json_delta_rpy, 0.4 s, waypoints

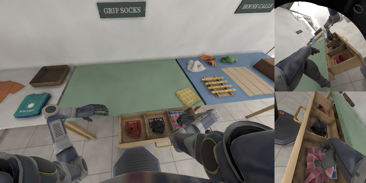R 307 -415 726, -3 -6 -100, 36 93 -7, 40, tips 15 19 124, 21 74 125, 4 75 125, -12 75 122, -27 77 109. L 370 209 918, 6 -42 -91, -11 90 -42, 96, tips 15 18 120, 21 -108 123, 4 -112 122, -12 -113 118, -28 -110 98. Base. Camera 107 -9 1492, 61 -7 -79, -12 -99 0

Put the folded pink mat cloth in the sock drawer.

{"right": {"position": {"x": -10.6, "y": -1.9, "z": -42.0}, "rotation": {"roll": -0.4, "pitch": 0.1, "yaw": -3.0}, "thumb": {"thumb_x": -0.2, "thumb_y": -0.3, "thumb_z": 0.0}, "index": {"index_x": 0.0, "index_y": 0.2, "index_z": 0.0}, "middle": {"middle_x": 0.0, "middle_y": 0.2, "middle_z": 0.2}, "ring": {"ring_x": 0.0, "ring_y": 0.2, "ring_z": 0.0}, "little": {"little_x": 0.1, "little_y": 0.2, "little_z": 0.0}}, "left": {"position": {"x": 0.0, "y": -0.2, "z": 0.0}, "thumb": {"thumb_x": -0.1, "thumb_y": 0.3, "thumb_z": -0.4}, "index": {"index_x": 0.3, "index_y": -4.2, "index_z": -2.9}, "middle": {"middle_x": 0.0, "middle_y": -0.2, "middle_z": 0.0}, "ring": {"ring_x": 0.0, "ring_y": -0.5, "ring_z": 0.2}, "little": {"little_x": 0.1, "little_y": 0.0, "little_z": 0.0}}, "base": {"forward": 0.1, "left": 0.0, "turn_left": 0.0}}
